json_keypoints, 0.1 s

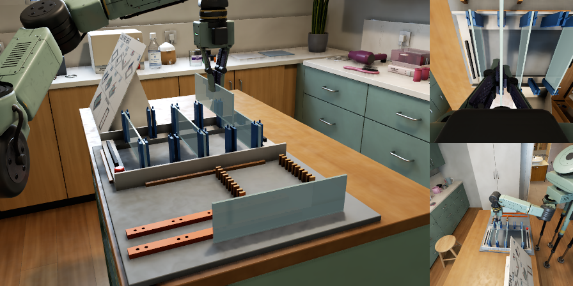R 758 82 188, 0 0 -100, -94 34 0, 4. Base. Camera 149 -623 405, 60 71 -37, 75 -66 -3
{"arm": {"points": [758.2, 82.3, 307.8, 769.8, 78.1, 187.8, 746.7, 86.4, 187.8]}, "base": [0.0, 0.0, 0.000]}

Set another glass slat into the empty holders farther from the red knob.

{"arm": {"points": [758.1, 82.3, 297.8, 767.7, 78.9, 177.8, 748.8, 85.6, 177.8]}, "base": [-0.2, -0.2, 0.000]}
